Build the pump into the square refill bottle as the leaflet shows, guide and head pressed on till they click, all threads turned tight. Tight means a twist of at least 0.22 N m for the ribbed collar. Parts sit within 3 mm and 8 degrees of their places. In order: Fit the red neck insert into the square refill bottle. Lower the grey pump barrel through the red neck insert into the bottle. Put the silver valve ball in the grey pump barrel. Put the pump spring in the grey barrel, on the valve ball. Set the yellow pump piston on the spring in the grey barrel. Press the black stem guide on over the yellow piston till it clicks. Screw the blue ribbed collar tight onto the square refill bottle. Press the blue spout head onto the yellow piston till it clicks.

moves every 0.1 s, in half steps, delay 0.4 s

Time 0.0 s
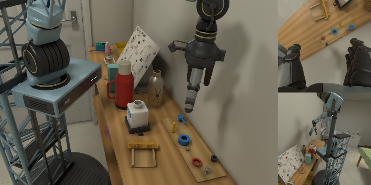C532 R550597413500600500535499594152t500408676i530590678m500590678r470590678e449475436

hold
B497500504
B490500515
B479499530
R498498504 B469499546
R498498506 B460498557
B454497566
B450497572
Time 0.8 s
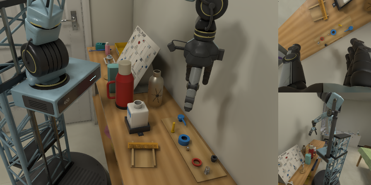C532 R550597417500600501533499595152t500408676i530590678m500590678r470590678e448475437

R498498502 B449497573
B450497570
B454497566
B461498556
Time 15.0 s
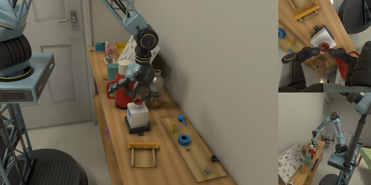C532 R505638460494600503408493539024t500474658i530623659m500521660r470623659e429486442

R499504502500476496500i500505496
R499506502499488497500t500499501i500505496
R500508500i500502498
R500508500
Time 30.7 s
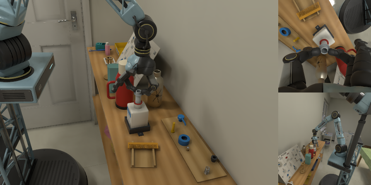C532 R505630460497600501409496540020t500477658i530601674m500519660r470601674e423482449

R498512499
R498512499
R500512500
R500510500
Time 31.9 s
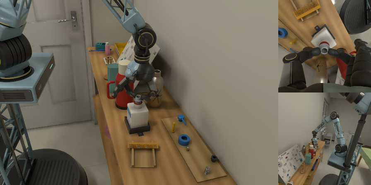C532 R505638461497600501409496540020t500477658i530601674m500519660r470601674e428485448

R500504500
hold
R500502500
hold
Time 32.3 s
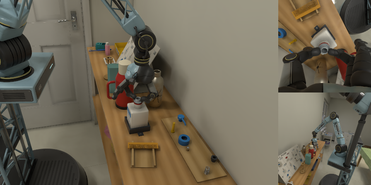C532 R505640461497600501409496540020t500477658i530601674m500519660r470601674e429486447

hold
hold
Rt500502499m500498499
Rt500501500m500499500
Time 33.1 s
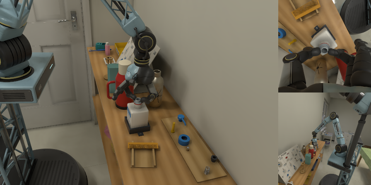C532 R505641460497600501409496540020t500477658i530601674m500520660r470601674e430486447

R500490500t500494500i500502499m500506500r500502499
R500482500t500495500i500512492r500512492
R500478500t500497500i500516490r500516490
R500480500i500516489r500516489
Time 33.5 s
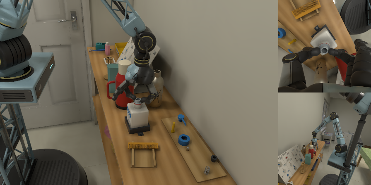C532 R505641460497600501408496539023t500475658i530601674m500521660r470601674e430486447

R500488500i500513490r500513490
Ri500509493r500509493
Ri500506495r500506495
hold
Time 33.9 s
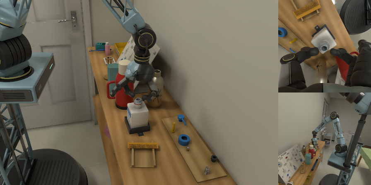C532 R505637461497600501408497539032t500471658i530613667m500527660r470613667e428485448

Ri500501499r500501499
R500488500t500504500i500501499m500496500r500501499
R500466500t500505500m500495500
R512448492m500495500
R530442477501502503500t500504500m500495500
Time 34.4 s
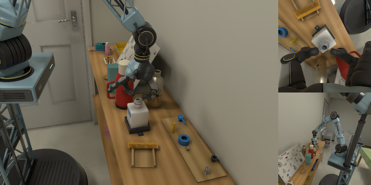C532 R505636461497600501408496539033t500471658i530624658m500527660r470624658e427484448

R558456458502504505500m500495500
R580480440504504508500t500503500
R591510432504504508500t500503500
R594534430502504505500t500500499m500498499r500499501
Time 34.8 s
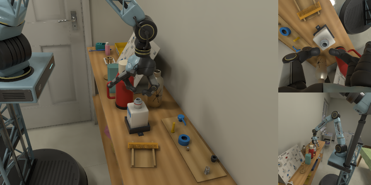C532 R507629460497600501408497540024t500475658i530624657m500522660r470624657e423482449

R590548435502504505500t500502499i500494505m500495498r500494505
R585556438502504505500t500502500i500501500m500501500r500501500
R582566439502504505500t500501499i500499501m500498499r500499500
R579574442t500501500i500503497m500502501r500503497
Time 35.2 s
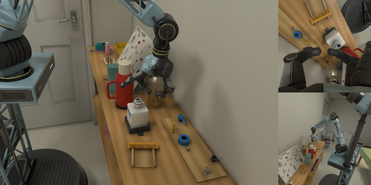C532 R522626448492600504410491542017t500478658i530624657m500518660r470625657e431488442

R573580446501502503500
R567588450501502503500
R562590455501504503500
R553586462
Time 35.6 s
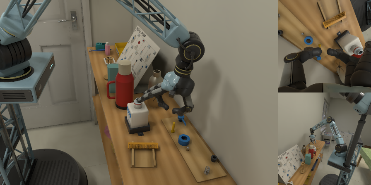C532 R539638436487599506411486544014t500479657i530623658m500516659r470622658e448504432

R540572472500502500500
R525558484r500501500
R514540492
R503524497
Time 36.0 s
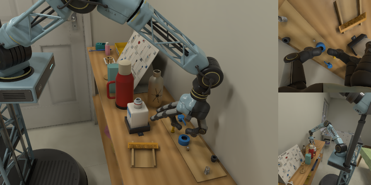C532 R552655426484598508413483545015t500479658i530624657m500517660r470624657e462523426

R501512498
hold
R500502500500500500500
hold
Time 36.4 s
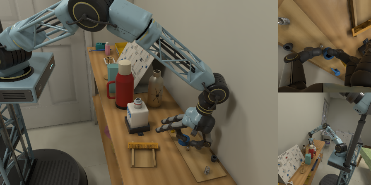C532 R557666423484598508413482546015t500479658i530624657m500517660r470625656e469535423

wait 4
R500502500
R503506499500498500500
R503508497500496500500
R503510497500494500500
R503510499
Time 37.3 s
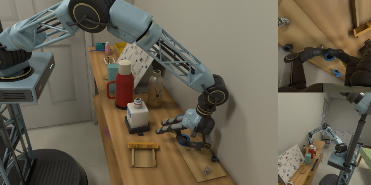C532 R557667423484598508413482546015t500479657i530624657m500517660r470625657e470536423

R502510501
R502510501
R500510500
R500510500
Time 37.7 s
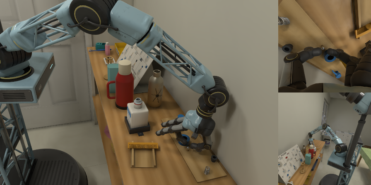C532 R557668422484598508412482544015t500479657i530624657m500517660r470625657e470537423

R500510500500498500500
R500510500
R498510499
R498510499
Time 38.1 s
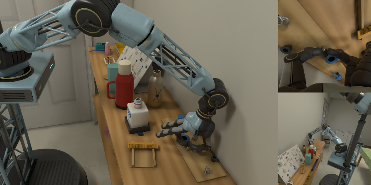C532 R558670422484598508412482543015t500479657i530624657m500517660r470625657e471539423

hold
R500504500
R500504500
hold
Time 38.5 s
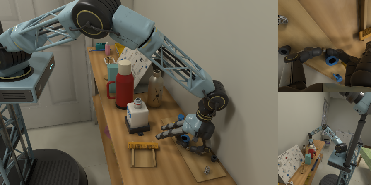C532 R558672422484598508411482542015t500479657i530624657m500517660r470625657e472540423

hold
hold
Rt500500501
hold
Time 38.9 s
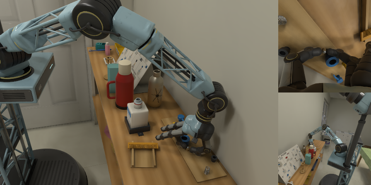C532 R557673422484598508411482542015t500479657i530624657m500517660r470625657e472540422

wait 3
Rt500502500m500498500
Rt500505500m500495500
hold
Rt500504500m500495500
Rt500500499i500500501m500498499
Rt500501498i500497503m500496497r500496503
Ri500493506r500493506
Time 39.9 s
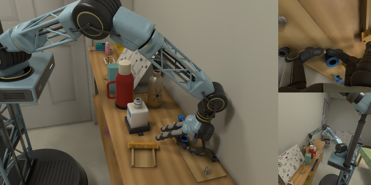C532 R557674422484598507411482542012t500481658i530624657m500516660r470625657e472540422

Rt500502499i500493506m500495498r500493506
Ri500492506m500496499r500492506
Ri500492506r500492506
Ri500492506
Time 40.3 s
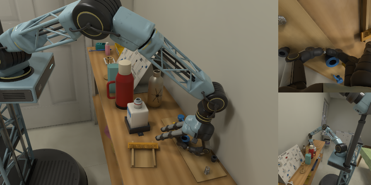C532 R557674422484598508411482542008t500483657i530624658m500514660r470623659e472540422

Ri500492505r500493504
R500494500i500493504m500496498r500495503
R500486500
R497468503r500497502
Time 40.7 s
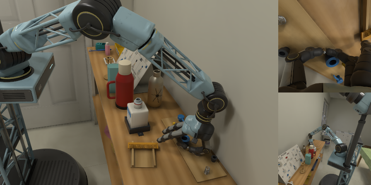C532 R557674422484598507411482542008t500483657i530614665m500514660r470614666e472541422

R493448506
R482426515499500497500
R468410524
R453404534499500497500
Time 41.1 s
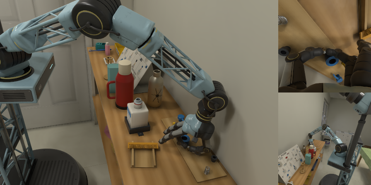C532 R557672422484598507411482542008t500483658i530606670m500514660r470608669e472540423

R447404538499500497500
R442410540497500497500
R438412545498498495500
R433420550
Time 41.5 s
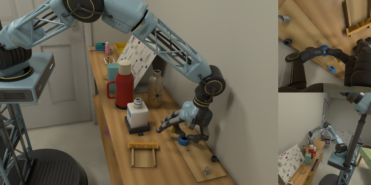C532 R554660425485599507411484542008t500483658i530606670m500514660r470606671e466529424

R425430553499498497500
R419444557498500495500
R414456564498500495500
R410470565498498495500
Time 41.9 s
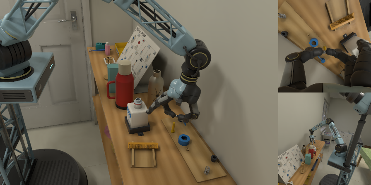C532 R541639434490599505410489542008t500483658i530606670m500514660r470606671e453509430

R409486567498498495500
R412504564498498495500
R422518556500500496500
R442528542499500497500
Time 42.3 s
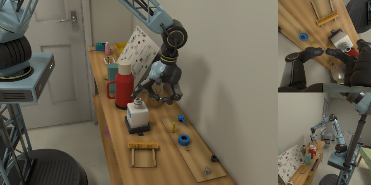C532 R525628446494600503410493542008t500483658i530606670m500514660r470606671e437493438

R464530527
R482526515500498500500
R492520504
R496512500
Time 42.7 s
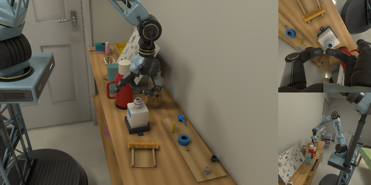C532 R510629456498600501409498541008t500483658i530606670m500514660r470606671e424483446

hold
hold
hold
hold
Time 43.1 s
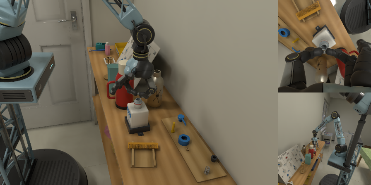C532 R505634460499600501409499541008t500483658i530606670m500514660r470606671e424483448

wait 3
R503502499
R503506497
R501510496
R501512496
R501510498
hold
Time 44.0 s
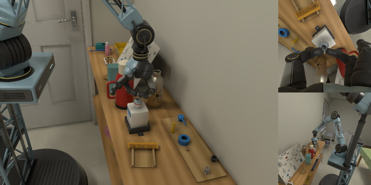C532 R505635460499600501409498541008t500483658i530606670m500514660r470606671e425483448

R499502502
hold
R500500500
hold
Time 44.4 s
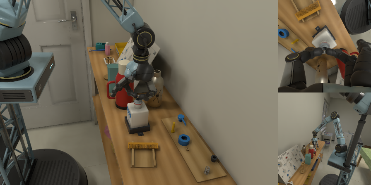C532 R505637460498600501409498541008t500483658i530606670m500514660r470606671e426484447

hold
Rt500501500m500498499
R500500500500498500500t500501500m500499500
Rt500499500m500501500
hold
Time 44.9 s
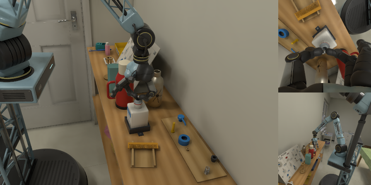C532 R505637460498600501409498541008t500483658i530606670m500514660r470606671e426484447

Rt500498500m500501500
Rm500501500
Rt500494500i500501499m500506500r500501499
R500498500i500510494r500510494
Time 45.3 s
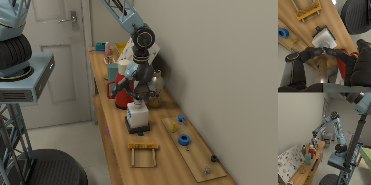C532 R505637460498600501408498540010t500482658i530606670m500515661r470606671e426484447

R500490500t500496500i500514491r500514490
R500480500i500514490r500514490
R500472500i500509492
R500472500i500506495r500509492
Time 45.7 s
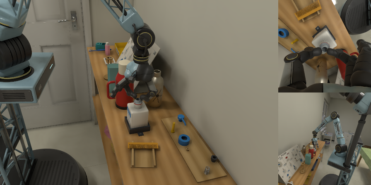C532 R505637460498600501408498540016t500479658i530606670m500518660r470606671e426484447

R500476500r500505496
R500484500r500505496
R500490500
hold
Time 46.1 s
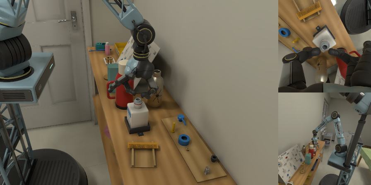C532 R505633460499600501408498540022t500476658i530621660m500521661r470619662e424483447

Ri500500499r500502498
hold
Ri500501499
Rt500498503m500503502
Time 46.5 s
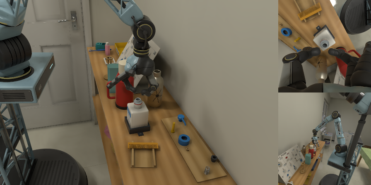C532 R505630460499600501408498540022t500476658i530624657m500521661r470623659e422482448

Rt500484514m500517512
Rt500461521m500543520
Rt500444517m500557516
Rt500445506m500551506
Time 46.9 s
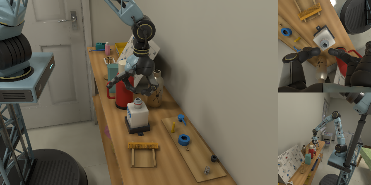C532 R505630460499600501408498540022t500476658i530625656m500521661r470623659e422482448

Rt500466499m500532498
Rt500481496
hold
hold
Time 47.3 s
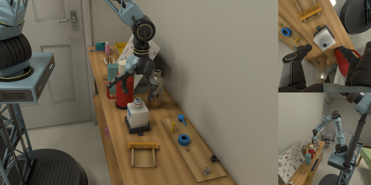C532 R505630460499600501408498540110t500435680i530625657m500568681r470623659e422482448

R500480500t500502499m500497499r500502498
R501458498t500506500m500493500
R510444489t500509499m500491499
R524446475500502500500t500510499m500490499
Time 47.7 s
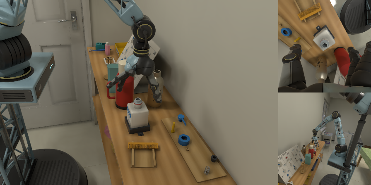C532 R505630460498600501408498540152t500408677i530625657m500590678r470623659e422482448

R540458461t500510499m500490499
R545472453501504503500t500508500m500490500
R550486450t500507500m500489500
R554494447t500506500m500489501
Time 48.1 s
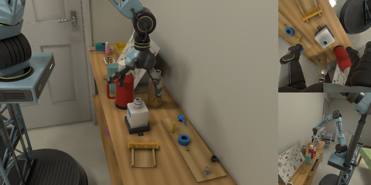C532 R506622458499600501408499540143t500416676i530625657m500582678r470622659e418480449

R552500447500504500500t500507499m500488500
R552506447t500507499m500488500
R552514447500504500500t500508500m500488500
R551520449t500508500m500488500
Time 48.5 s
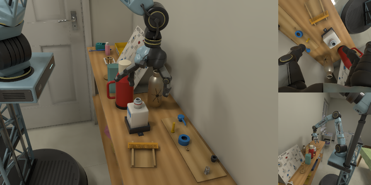C532 R516617449497600501409497542121t500425676i530625657m500569678r470622660e420482445

R550522450500502500500t500509500m500488500
R550524452500502500500t500509500m500488500
R550526452500504500500t500509500m500488500
R548528452t500510500m500488500
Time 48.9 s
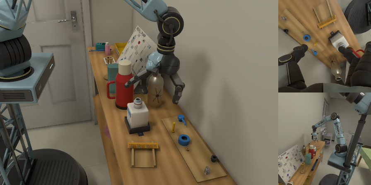C532 R526619439497600502410496544099t500433676i530625657m500555678r470622660e428487439

R548530452t500510500m500488500
R548530452500502500500t500509500m500495500
R548532452500504500500t500510500m500495500
R548532452t500511500m500496500
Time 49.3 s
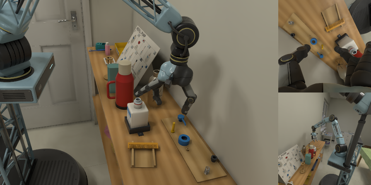C532 R536624429496600503411495546076t500442676i530625657m500541678r470622660e437495433

R545534453498502499500t500512500
R547534453500502500500t500512500
R545538455500504500500t500501500
R545540455t500503499i500496504m500494499r500501499
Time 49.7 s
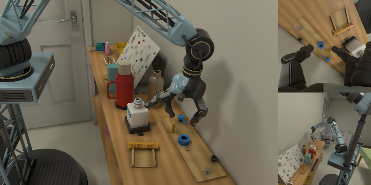C532 R546630419495600503412494547057t500453676i530625657m500533678r470622660e446504427

R542544456498502499500t500502500i500500501m500500501r500503497
R541544458500502500500t500505500m500501500
R541548460
R540548461500502500500t500501500m500501500
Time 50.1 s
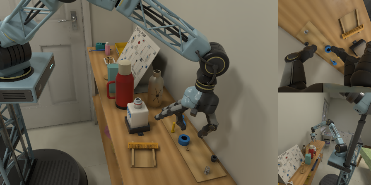C532 R555637410495600503413494549044t500462676i530625657m500529678r470622660e454515422

R537552465498502499500t500502500i500499501m500495499r500502498
R536552466498502499500i500501499m500501500r500503497
R527550474t500502500m500498500
R518542481501502498500t500502500m500502500r500505496
